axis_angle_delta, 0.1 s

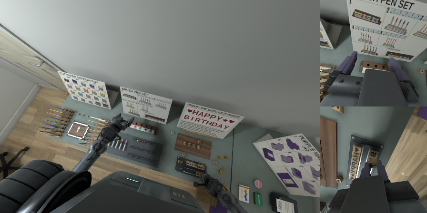R 45 -358 70, 0 0 -100, -89 -46 0, 23. L 312 300 229, 67 0 -74, 0 -100 0, 94. Base. Camera 210 14 1005, 30 8 -95, 26 -97 0

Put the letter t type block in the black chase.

right position: 0.7 3.1 -0.4; rotation: 0.00 0.00 -1.00 19.0; gripper: 1.4
left position: 0.0 0.0 0.0
